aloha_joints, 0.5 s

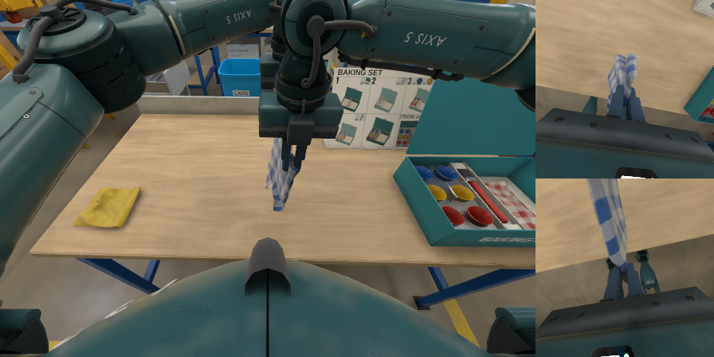R joints 103 25 -84 111 -75 96 -91, 365 -42 297, 1 1 -100, -2 -100 -1, 11. L joints 102 -2 -90 54 -79 96 -123, 532 -42 295, 0 -2 -100, 0 -100 2, 8. Torso joints 424. Base. Head 0 49. Camera 107 1 549, 66 0 -75, 0 -100 0
[1.784, -0.034, -1.573, 0.942, -1.379, 1.674, -2.155, 0.07, 1.801, 0.433, -1.467, 1.936, -1.311, 1.673, -1.593, 0.10, 0.424, 0.000, 0.000, 0.000, 0.000, 0.851]

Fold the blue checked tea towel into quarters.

[1.708, -0.155, -1.609, 0.826, -1.418, 1.605, -2.162, 0.05, 1.712, 0.563, -1.521, 2.039, -1.414, 1.622, -1.637, 0.05, 0.424, 0.000, 0.000, 0.000, 0.003, 0.851]
